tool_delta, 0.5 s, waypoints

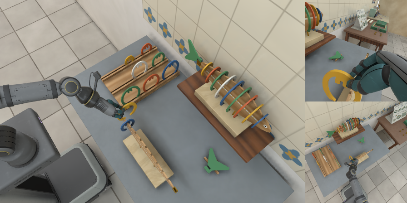R -129 802 353, 44 84 32, 59 0 -80, 2, tips 13 33 104, 18 48 105, 3 48 105. Base. Camera 1145, -1 90 43, 100 1 0

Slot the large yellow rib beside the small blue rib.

R484543493500500500498t501505498i500496499m500498499 B500500500
